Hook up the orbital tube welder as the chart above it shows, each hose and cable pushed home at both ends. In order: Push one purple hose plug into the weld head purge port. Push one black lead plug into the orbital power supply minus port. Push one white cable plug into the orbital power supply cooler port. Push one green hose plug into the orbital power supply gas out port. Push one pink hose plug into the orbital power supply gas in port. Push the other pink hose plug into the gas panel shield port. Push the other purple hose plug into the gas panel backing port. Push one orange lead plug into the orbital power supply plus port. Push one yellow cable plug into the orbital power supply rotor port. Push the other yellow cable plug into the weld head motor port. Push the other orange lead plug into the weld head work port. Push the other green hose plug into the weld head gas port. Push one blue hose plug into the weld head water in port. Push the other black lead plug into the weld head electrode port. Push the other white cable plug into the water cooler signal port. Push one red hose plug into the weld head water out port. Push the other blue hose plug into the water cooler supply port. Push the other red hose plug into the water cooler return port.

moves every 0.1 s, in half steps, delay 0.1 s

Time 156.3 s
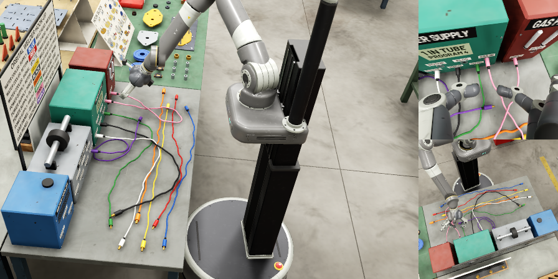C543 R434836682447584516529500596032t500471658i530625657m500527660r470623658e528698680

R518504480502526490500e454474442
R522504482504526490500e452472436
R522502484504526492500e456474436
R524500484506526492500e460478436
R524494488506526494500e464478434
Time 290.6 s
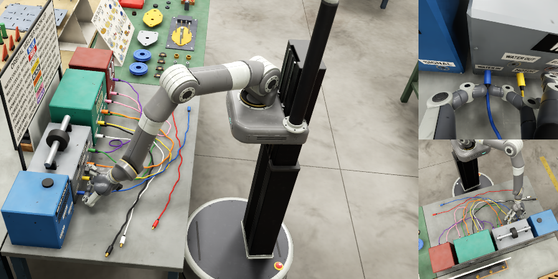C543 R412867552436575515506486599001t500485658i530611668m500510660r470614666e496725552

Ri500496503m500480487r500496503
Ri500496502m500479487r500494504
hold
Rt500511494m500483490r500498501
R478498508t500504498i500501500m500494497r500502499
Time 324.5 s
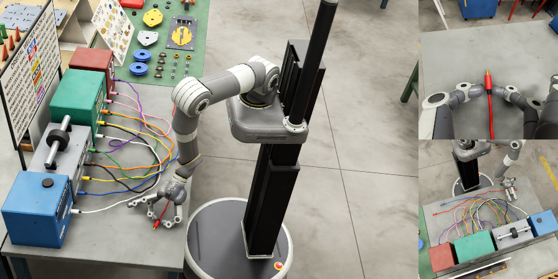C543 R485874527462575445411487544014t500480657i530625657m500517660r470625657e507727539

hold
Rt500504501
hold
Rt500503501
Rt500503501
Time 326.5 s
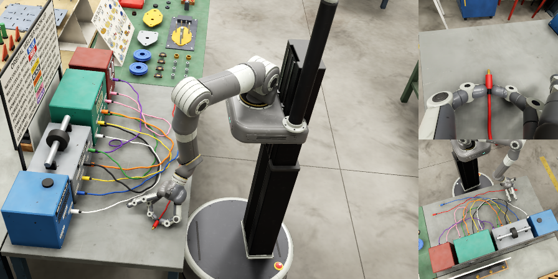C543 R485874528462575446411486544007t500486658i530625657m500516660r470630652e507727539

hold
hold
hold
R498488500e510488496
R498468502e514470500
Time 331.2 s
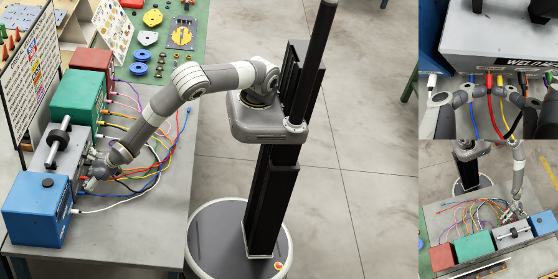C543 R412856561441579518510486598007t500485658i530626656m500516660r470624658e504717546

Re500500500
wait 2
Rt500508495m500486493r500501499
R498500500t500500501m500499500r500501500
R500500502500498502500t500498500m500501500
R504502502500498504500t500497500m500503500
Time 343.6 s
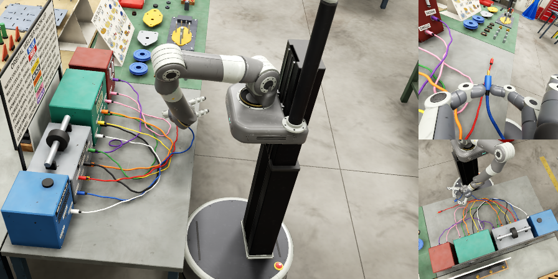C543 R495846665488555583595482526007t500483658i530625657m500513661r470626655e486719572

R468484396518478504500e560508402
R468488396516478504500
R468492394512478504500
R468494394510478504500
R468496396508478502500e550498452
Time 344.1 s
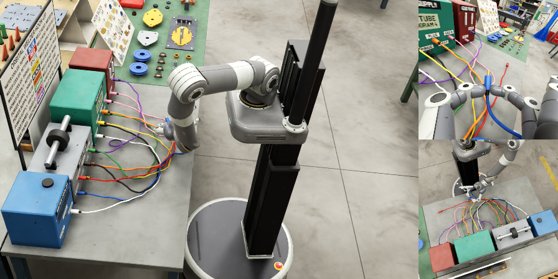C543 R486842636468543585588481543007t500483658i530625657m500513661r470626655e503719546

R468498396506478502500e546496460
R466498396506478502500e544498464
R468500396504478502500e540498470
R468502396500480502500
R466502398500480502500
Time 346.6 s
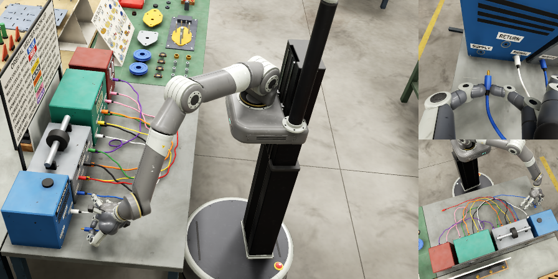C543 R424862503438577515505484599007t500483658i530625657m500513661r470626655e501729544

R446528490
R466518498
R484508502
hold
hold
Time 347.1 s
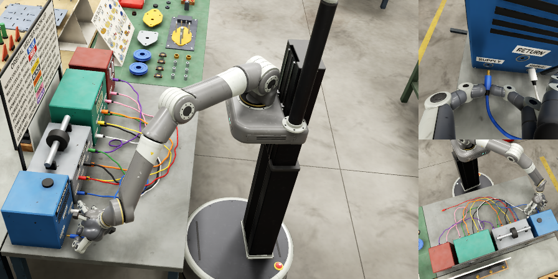C543 R413868501438577514504486599007t500483658i530625657m500513661r470626655e496743547

hold
hold
hold
R492496500
R486494498500500498500
R486496500500500496500
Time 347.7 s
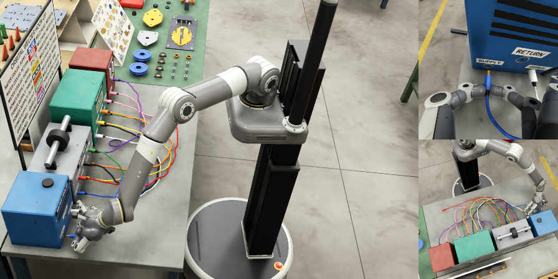C543 R412867501438577514504486599007t500483658i530625657m500513661r470626655e496743547

R488498500
R490498500
R490498500
R488498500
R488500502
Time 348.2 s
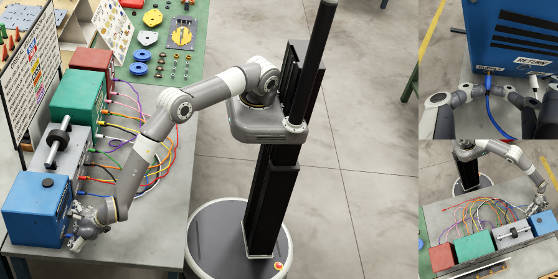C543 R409867501439578514504486599007t500483658i530625657m500513661r470626655e495745549

R486500502
R486500500
hold
R492498500
hold
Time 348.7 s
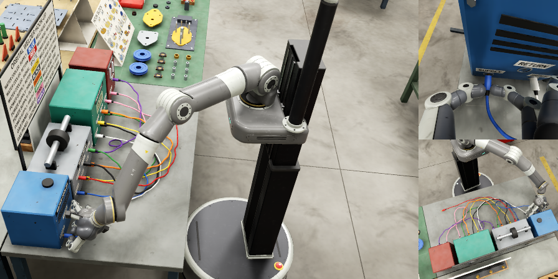C543 R408867501439578514504486599007t500483658i530625657m500513661r470626655e494746549

hold
R494498502t500508495m500484491
R496498502t500501500i500501500m500499500
R500500500t500498500m500501500
R504502500500500502500t500497500m500503500
R512504500500502504500t500496500m500504500
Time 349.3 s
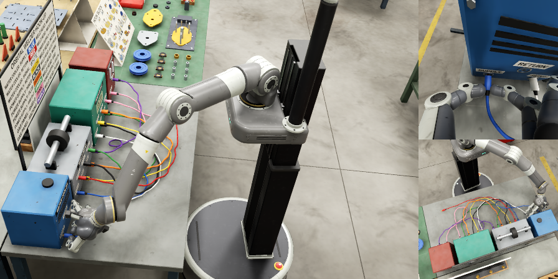C543 R408867501439578514504486599008t500483658i530624658m500514661r470626655e494746549

R520504500500504506500t500498500m500503500
R520504500500502506500m500503500
R514504500502502504500m500501499r500499501
R506502500t500501500
hold
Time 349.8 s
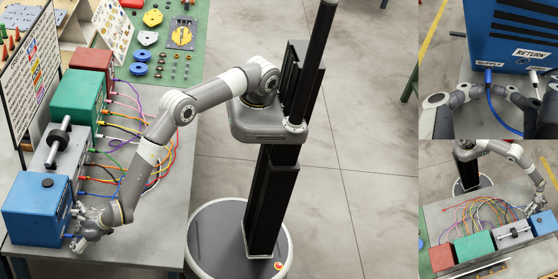C543 R412868501436575515507486599015t500480658i530624658m500518661r470626655e497745546

Rr500499501
hold
Rt500504500m500495499
R502502500t500505500
Rm500495500
R500502500t500504500m500495500
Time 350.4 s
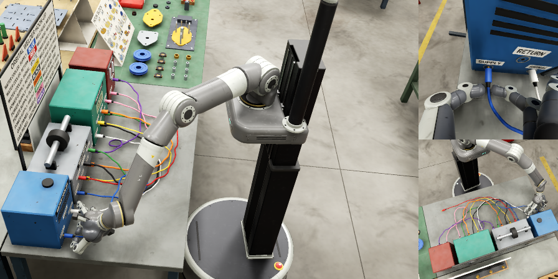C543 R412868501436575516507485599008t500483658i530624658m500514660r470625656e497745545

Rt500503500m500495500
Rt500504500m500495500
Rt500499500m500495500
R500498500t500506496i500499501m500490494r500498502
R498496502t500513492i500496504m500480487r500494505
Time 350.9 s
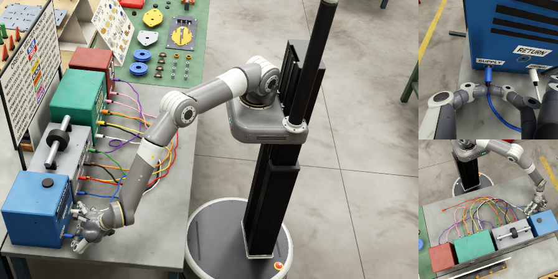C543 R412868501436575516507485599001t500486659i530624658m500510661r470625656e497745545

R494494502t500518488i500492507m500473480r500492507
R490494502t500518488i500491507r500492507
R484494502t500518488i500492506m500472479r500492506
R480496504500500502500i500492506r500491507
R474496506i500492505r500492506
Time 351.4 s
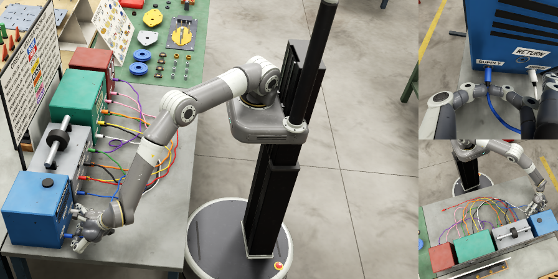C543 R412868501436575515507486599001t500486658i530614666m500510661r470618663e497745546

R470496506i500493505r500492506
R466496508
R470498508i500496502
Ri500501499m500472480
Ri500502499
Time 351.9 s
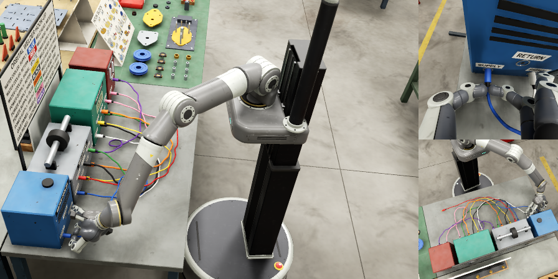C543 R410868501436575516507486599001t500486658i530605672m500510661r470612667e496746546

Ri500498501
R470496508i500497502
Ri500499500m500473480
R474496506t500511493i500506496m500482487r500500499
R476496506t500496497i500515490m500501495r500505496
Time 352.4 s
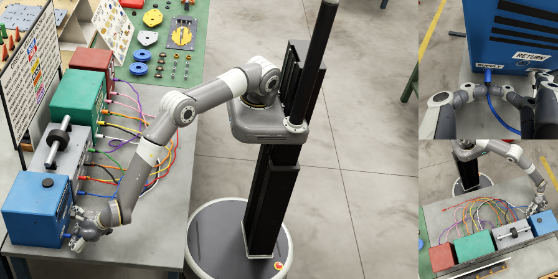C543 R410868501436575516507486599001t500486658i530604673m500510661r470612668e496746546

R480492508t500486501i500518487m500515499r500513489
R492482508t500484502i500512491m500518501r500515488
R512460508t500484504i500508493
R526438508500500502500t500492500m500507501r500505495
R536436522502508506500t500498499m500502500
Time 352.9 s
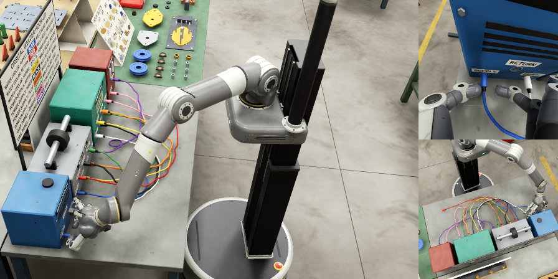C543 R409863503435575516507486599029t500472659i530623659m500525660r470624658e496741547

R544448542504518512500t500501499i500503497
R544464556506522520500t500502500i500504496
R544474564510524524500
R544482576512526524500
R544486584514528524500
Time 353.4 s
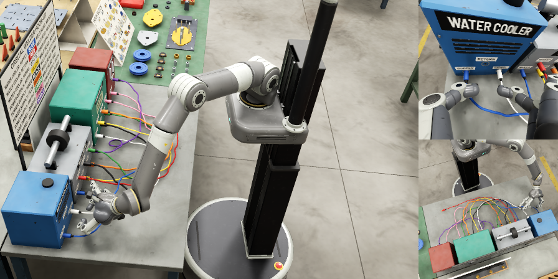C543 R421850515429564528524485596033t500471658i530622660m500527660r470625657e505725542

R546492590514526522500
R546496592514524520500
R544498592512524516500
R544500594510524512500
R544500596510522510500
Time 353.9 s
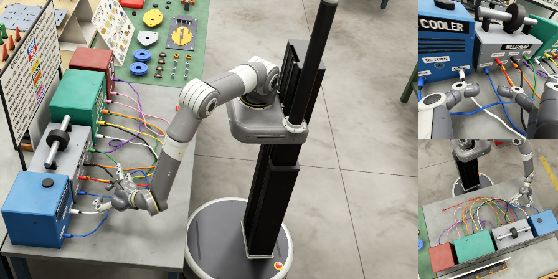C543 R433847539427547550547482586032t500471658i530622660m500527660r470625657e513725534

R544500594510520510500
R542502594508520508500
R540504596506520504500e492506504
R540506596504518502500e488502508
R540506596504518502500e488504508
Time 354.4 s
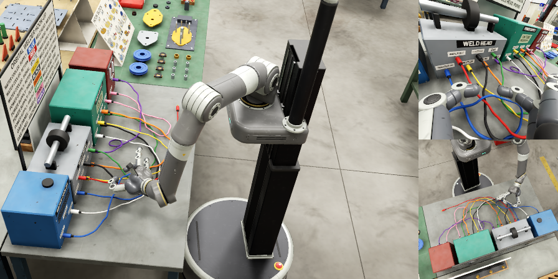C543 R445848566434538565563481575032t500471658i530622660m500527660r470625657e515726533

R540504596502518502500
R540506596500518500500
R538506596500518498500
R538508596498518496500
R538508594496516496500
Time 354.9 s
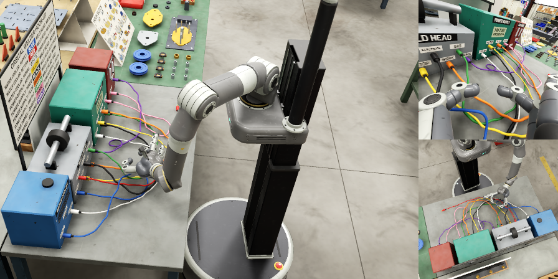C543 R456849593445537575575481564032t500471658i530622660m500527660r470625657e511727536

R538508594496516496500e470498528
R538508596494516496500e466498532
R538508596492514496500e468498532
R538510596492514496500e464500538
R536510596492516496500e462500542
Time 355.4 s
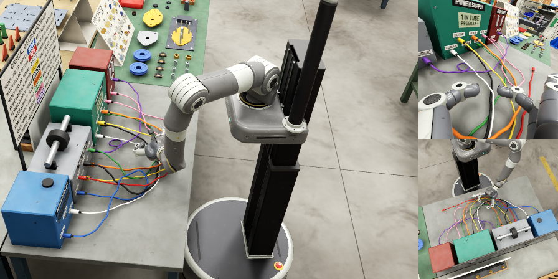C543 R467852620458542580583481553032t500471658i530622660m500527660r470625657e503726543

R536510596490516494500
R536510596488514494500
R538512596488514494500
R538512598486516494500e454498570
R536512598486516496500e448494590
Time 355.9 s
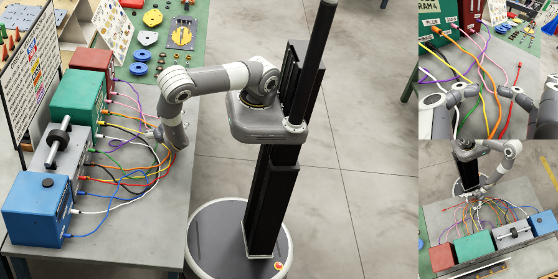C543 R477855647471552581589482543032t500471658i530622660m500527660r470625657e493727555

R534512596484514496500
R536514598484514496500
R536516598482516496500
R536518596482516496500
R534518594482516496500
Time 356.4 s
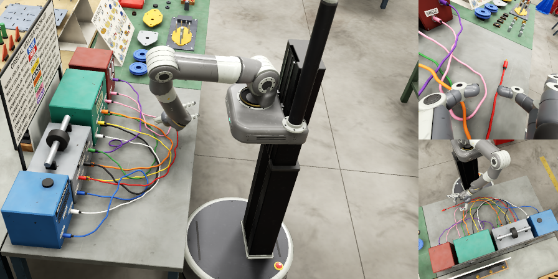C543 R488860674485564576594484532032t500471658i530622660m500527660r470625657e480726584

R530520586482518498500
R526522572484516500500
R516520548490510500500
R510516524494506500500
R504508508
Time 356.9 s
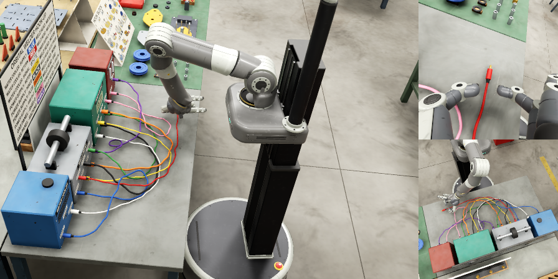C543 R495866695497574567597486520032t500471658i530622660m500527660r470625657e477724615

hold
hold
hold
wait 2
R498500498
hold
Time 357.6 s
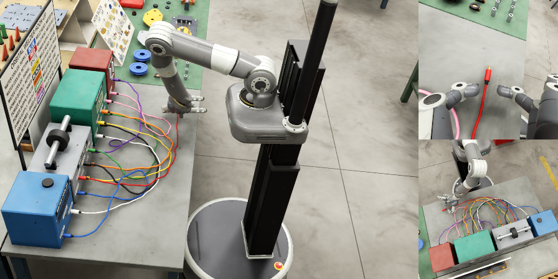C543 R496867696497575566597486519032t500471658i530622660m500527660r470625657e477724618

R500500498
hold
hold
R500504510t500504500i500503497m500496500
R500510518m500495500
R498516524t500504500
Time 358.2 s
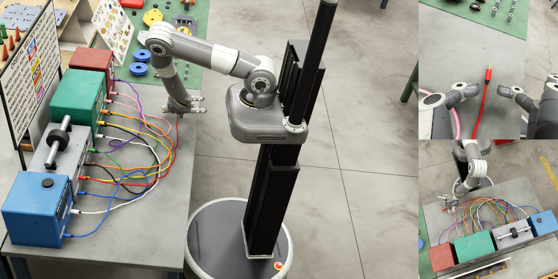C543 R496867696497575566597486519031t500472658i530622660m500526660r470625657e477725618

R498518524500500498500t500503499m500495500
R500522520t500503499m500495500
R500522516t500503500m500495500
R498518510t500503500m500495500
R500514504t500504500m500495500
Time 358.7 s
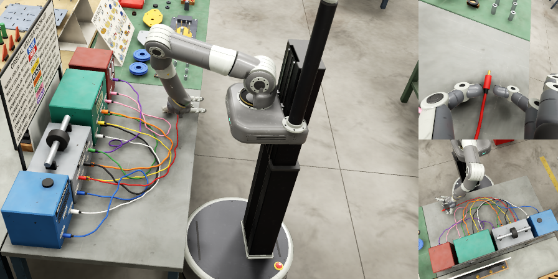C543 R495873702498575566597485519018t500477658i530621660m500519660r470625657e476730623

R500508500t500504500m500495500
Rm500495500
Rt500503501m500495500
Rt500500501m500501500
Rt500504498i500502498m500491495r500497503
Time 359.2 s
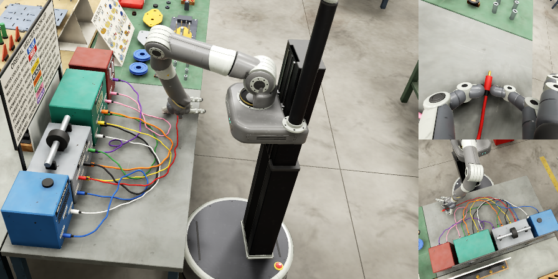C543 R495874703498575566597486519009t500481657i530621660m500513660r470625657e476731624

Rt500510494i500499501m500481488r500494505
Rt500515491i500495504m500474482r500493506
Ri500493506r500492506
Rt500516491i500492506m500473481r500492506
Ri500493505r500492506
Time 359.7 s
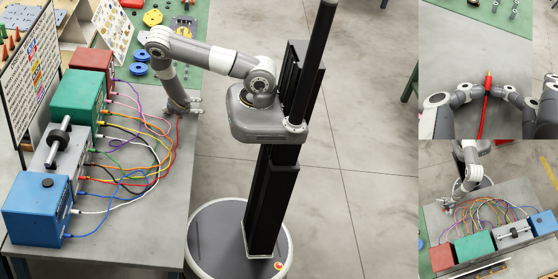C543 R495874703498575566597486519008t500482657i530616664m500513660r470618662e476732624

Rr500492505
Ri500499501r500492505
Rr500492505
Rr500492505
hold
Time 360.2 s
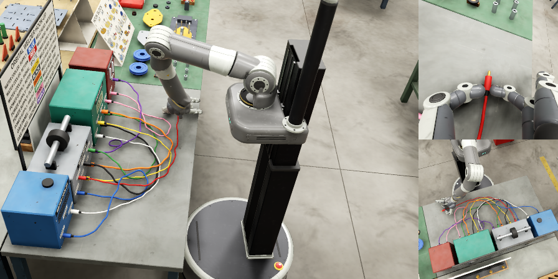C543 R495874703498575566597486519008t500482657i530608671m500513660r470609668e476732624

Rr500492505
Ri500506495r500507495
Ri500508494r500515489
Ri500510493m500472481r500515489
Ri500512490r500514488
Ri500509492r500506494
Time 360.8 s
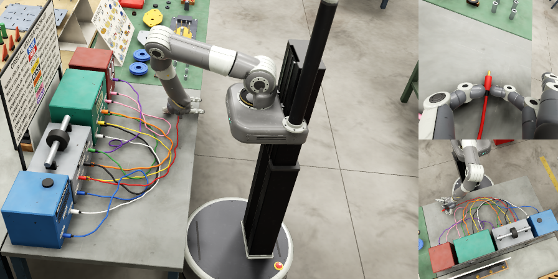C543 R495874703498575567597485519007t500482657i530616664m500513660r470621660e476732623

Ri500506495r500502498
Ri500506495r500504496
hold
hold
hold
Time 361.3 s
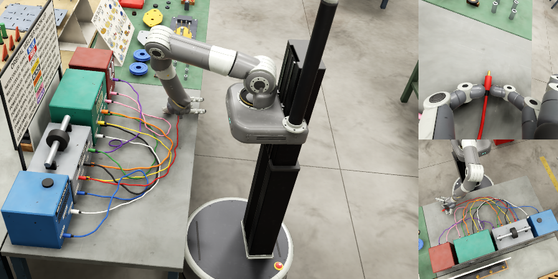C543 R495874703498575567597486519007t500482657i530624658m500513660r470625657e476732624

R500490498
R498470494
R494440484502496500500
R492418466506490500500
R486416446514484502500
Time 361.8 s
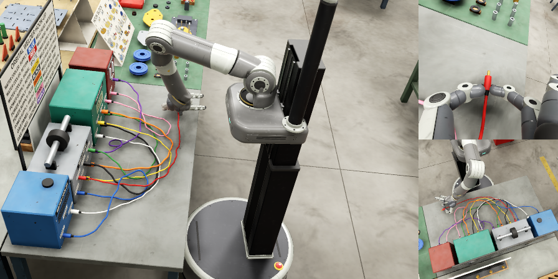C543 R494865700496574567597485521007t500482657i530624658m500512661r470625656e477725621

R482424430522480502500
R478436416524478504500
R476446408526476506500
R476456404526478506500
R476462402524478506500
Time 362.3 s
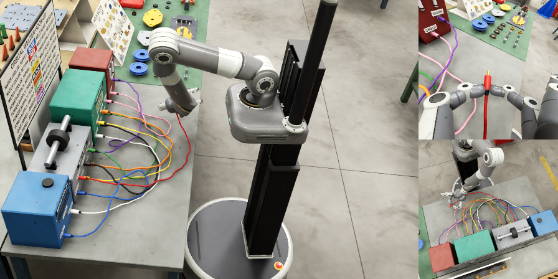C543 R488846679479560578591483537007t500482657i530624658m500512661r470625656e481715591

R476468398520478506500
R476474398518480506500
R474478398516480506500
R474480396514480506500
R474482396512480506500
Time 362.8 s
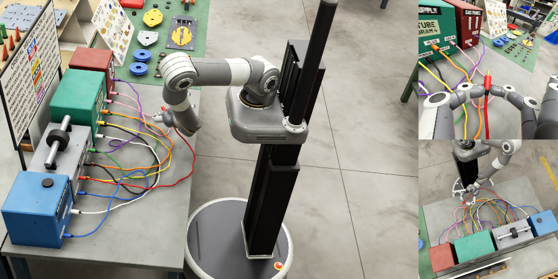C543 R481837651460545580583480552007t500482657i530624658m500512661r470625656e495717557

R472486396508480506500
R472490396506480504500e556488450
R472490396506480502500e550486462
R472492396502480502500e546482470
R470494396500480502500e542482476
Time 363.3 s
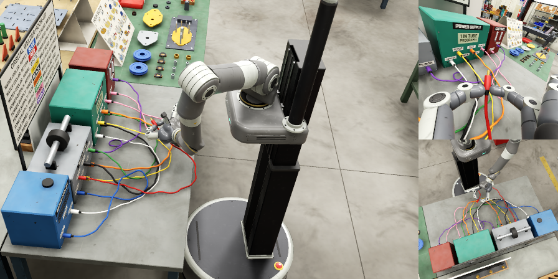C543 R473833622444539573572480566007t500482657i530624658m500512661r470626656e512713541

R470496398500480500500e536482482
R470498398498480498500
R468500398496480496500
R466500398494480494500
R466502400492480492500
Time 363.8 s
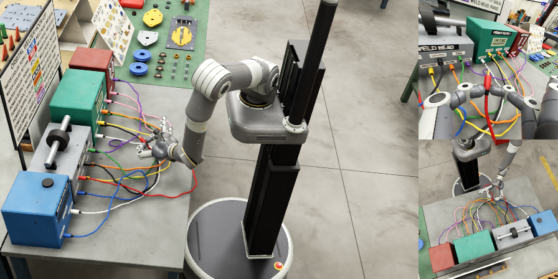C543 R464833593432541561559480578007t500482657i530624658m500512661r470626656e521708537

R466506402492480492500e502480512
R464508400492480490500e494482516
R462508402492480488500
R462510402490480486500
R460512404488480484500
